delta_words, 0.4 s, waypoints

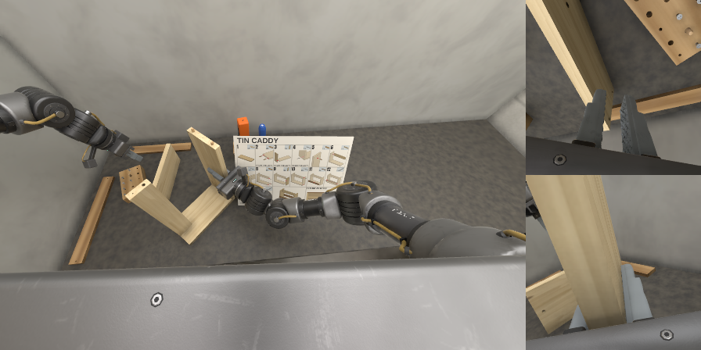R -178 581 387, -79 0 62, 62 0 79, 18. L -473 575 435, 14 97 22, -87 1 50, 17. Base. Camera 764, 0 85 53, 100 0 0

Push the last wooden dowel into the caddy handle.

R left 1 tipnear 1 tipleft 1 close 18 L left 109 down 105 away 9 ccw 22 B500500500
